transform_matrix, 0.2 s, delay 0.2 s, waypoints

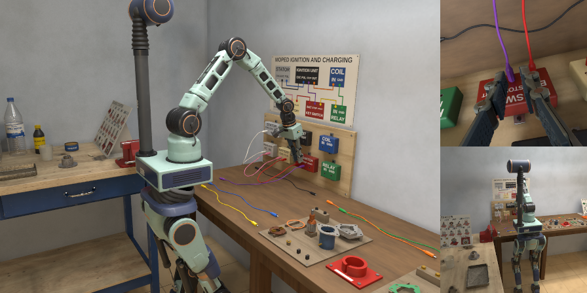R 619 -21 135, 35 1 -94, -3 100 0, 21. Base. Camera -521 -1186 599, 50 83 -25, 86 -52 0
matrix: -0.937 -0.030 0.348 0.619 -0.030 1.000 0.006 -0.021 -0.349 -0.005 -0.937 0.135; gripper: 0.021
base: 0.000 0.000 0.000

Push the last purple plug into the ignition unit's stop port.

matrix: -0.916 -0.237 0.324 0.592 -0.225 0.972 0.075 0.021 -0.332 -0.004 -0.943 0.160
